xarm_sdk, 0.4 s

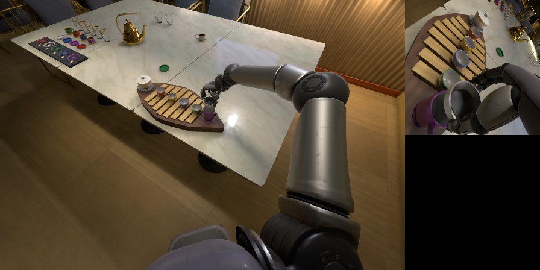R 640 -191 167, 0 0 -100, 87 49 0, 54, tips 12 5 105, 18 72 106, 3 71 105, -9 34 56. Base. Head -15 55. Camera 121 -20 672, 55 -15 -82, -26 -97 0
arm.set_servo_cartesian([639.9, -190.6, 167.3, -179.9, -0.1, 119.6])
arm.set_gripper_position(570)
arm.move_thumb(12.1, 5.1, 104.9)
arm.move_index(18.2, 72.3, 105.7)
arm.move_middle(2.8, 71.2, 105.0)
arm.move_ring(-8.8, 33.8, 55.6)
base.move(0.0, 0.0, 0.0)
head.move(-15.0, 54.9)

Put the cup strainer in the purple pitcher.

arm.set_servo_cartesian([640.5, -191.2, 143.1, -179.6, -0.5, 119.6])
arm.set_gripper_position(413)
arm.move_thumb(12.4, 12.8, 104.9)
arm.move_index(17.7, 67.4, 105.7)
arm.move_middle(3.2, 66.6, 104.4)
base.move(0.1, 0.0, 0.0)
